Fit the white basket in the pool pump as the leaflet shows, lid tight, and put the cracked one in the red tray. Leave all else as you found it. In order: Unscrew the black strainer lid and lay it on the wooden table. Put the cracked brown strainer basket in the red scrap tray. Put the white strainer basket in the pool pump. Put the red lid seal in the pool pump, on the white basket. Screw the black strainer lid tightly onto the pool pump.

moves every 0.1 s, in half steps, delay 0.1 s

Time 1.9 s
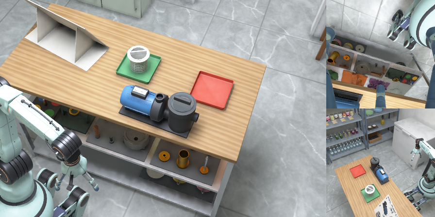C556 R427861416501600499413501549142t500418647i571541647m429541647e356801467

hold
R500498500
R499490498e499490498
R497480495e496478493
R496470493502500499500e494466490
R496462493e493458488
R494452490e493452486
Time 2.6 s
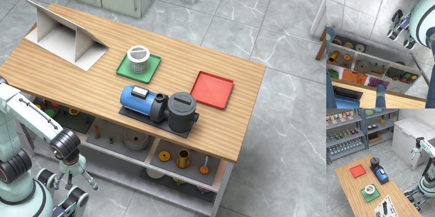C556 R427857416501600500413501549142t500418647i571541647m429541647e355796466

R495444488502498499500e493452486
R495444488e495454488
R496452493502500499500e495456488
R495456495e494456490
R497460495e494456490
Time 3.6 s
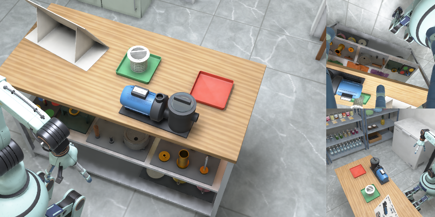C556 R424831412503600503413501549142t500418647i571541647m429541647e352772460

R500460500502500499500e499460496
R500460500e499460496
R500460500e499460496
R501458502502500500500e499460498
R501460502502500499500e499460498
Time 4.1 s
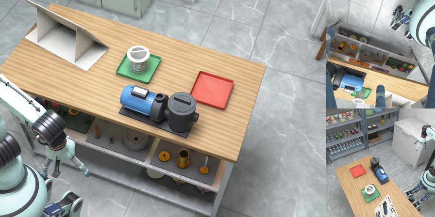C556 R424819412504600505413501549142t500418647i571541647m429541647e352758459

R501460502e499458498
R501460502502500499500e499458498
R501456502e500456498
R503454505502500499500e499456498
R502456507505500497500e499456498
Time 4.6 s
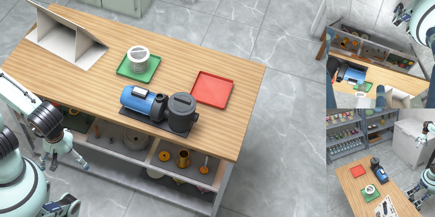C556 R425808412505600507413501549142t500418647i571541647m429541647e351749458

R502456507505500497500e499454498
R505454505505500497500e499452496
R504458507505500497500e499452496
R504466507505500497500e497452495
R502476507504500499500e497460495
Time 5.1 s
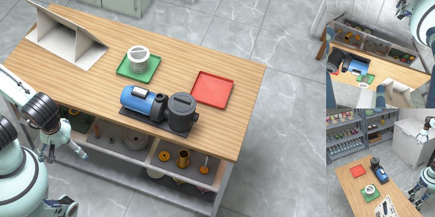C556 R426795414508599512413501549142t500418647i571541647m429541647e351734457

R503484505502500499500e499478496
hold
hold
R497498495
hold
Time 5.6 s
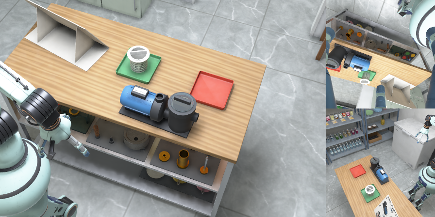C556 R426792415509599513413501549142t500418647i571541647m429541647e350731457

hold
hold
B501498500
B502494500
B503490500
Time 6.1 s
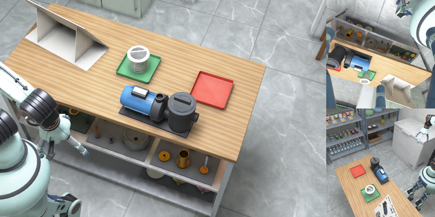C556 R426792415509599513413501549142t500418647i571541647m429541647e351731457

B504487500
B505483500
B506480500
B507477500
B508474500
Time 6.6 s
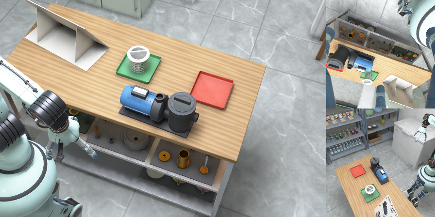C556 R434792413509599513413502549142t500418647i571541647m429541647e359731455

B509471499
B510469499
B510467500
B511465500
B511464500
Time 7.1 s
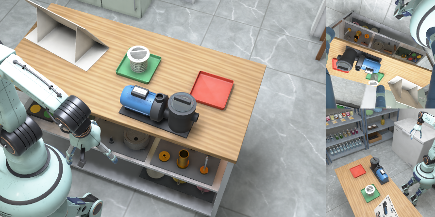C556 R453792409509599513413501549142t500418647i571541647m429541647e379731451

R500500500 B512462500
B512462500
B512462499
B512462499
B512462500
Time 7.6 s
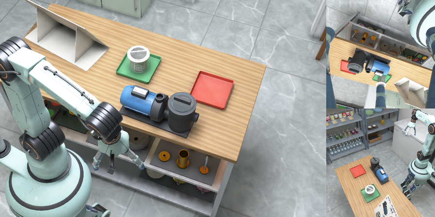C556 R473792405509599513413501549142t500418647i571541647m429541647e396731447

B511464500
B511465500
B511466500
B510468500
B509471499
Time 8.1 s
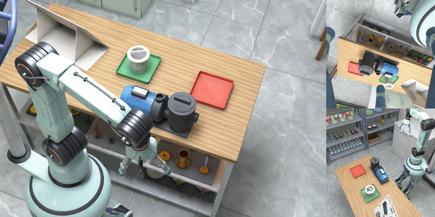C556 R495792400509599513413501549142t500418647i571541647m429541647e420731442

B508473499
B507477500
B506480500
B506483500
B505486500
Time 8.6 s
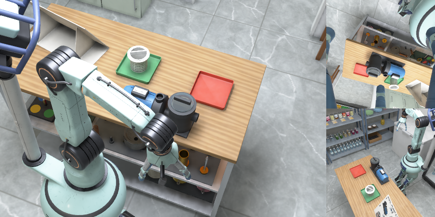C556 R507792397509599513413501549142t500418647i571541647m429541647e431731439

B503490500
B501494500
B501497500
hold
hold
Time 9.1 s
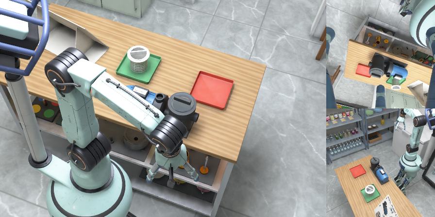C556 R512792395509599513413501549142t500418647i571541647m429541647e436731438

hold
hold
R507504522500484498500t500504500i496498500m504498500
R517510549501468496500t500505500
R523514576503454495500i496498500m504498500
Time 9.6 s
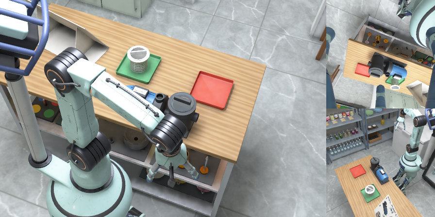C556 R513793399509599514409502542142t500420647i569540647m431540647e435731438

R525516591506444493500t500504501i495497502m505497502
R524516596506440493500t500515503i480488504m520489504
R520518602508440494500t500504502i494496502m506496502
R517518605510444492500t500512502i483490502m517490502
R514518604510446494500t500492497i511507496m489506496
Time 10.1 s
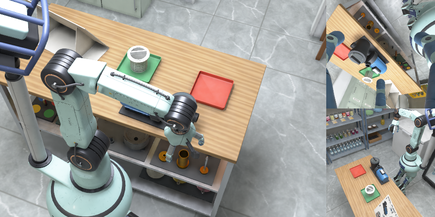C556 R519797425504598522401506490115t500431649i555532650m445532650e434731435

R509520605510450494500
R507520605511454497500
R503518606511456497500
R500518607511458497500t500499500
R495518606511462498500i501500500m499501500
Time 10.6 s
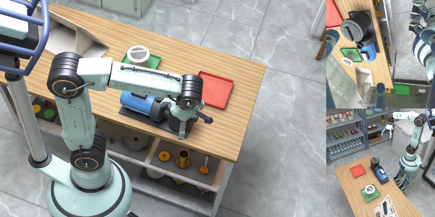C556 R521802451497596528413511451134t500425646i565538647m435537647e437730432

R492518607511466498500
R488520606513468499500
R487518604512472501500
R482518607510474500500
R481518604510478500500
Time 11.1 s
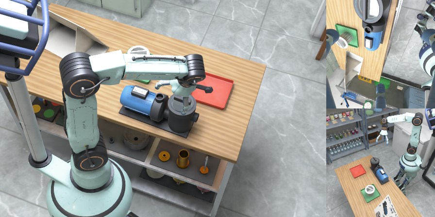C556 R518807481487593534434517427136t500424647i566538646m434538646e446731433

R477518603512480503500
R475518603512482503500
R472520604510484502500
R471518602510486502500
R469518600510488502500
